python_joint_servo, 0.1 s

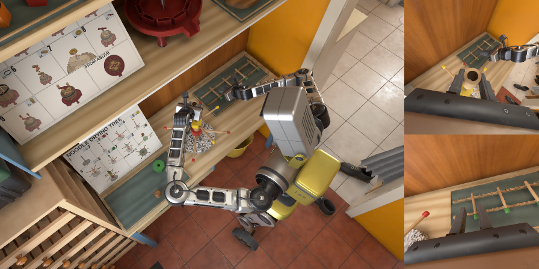R joints 55 54 -77 106 17 -62 -101, 556 -271 129, 75 -14 -64, -18 -98 0, 26. L joints 97 38 -89 96 -74 46 -13, 526 12 347, 30 -71 -64, -92 -39 0, 33. Torso joints 490. Base. Camera 41 527 1471, 29 -33 -90, -78 -62 -2
right.servo_j([0.967, 0.944, -1.350, 1.848, 0.292, -1.090, -1.766])
right.gripper.move(0.026)
left.servo_j([1.694, 0.668, -1.549, 1.672, -1.292, 0.798, -0.226])
left.gripper.move(0.033)
torso.move(0.490)
base.move(0.000, 0.000, 0.000)

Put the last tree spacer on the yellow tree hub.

right.servo_j([0.970, 0.946, -1.349, 1.852, 0.296, -1.093, -1.768])
left.servo_j([1.698, 0.670, -1.586, 1.680, -1.289, 0.762, -0.232])
left.gripper.move(0.023)
torso.move(0.488)
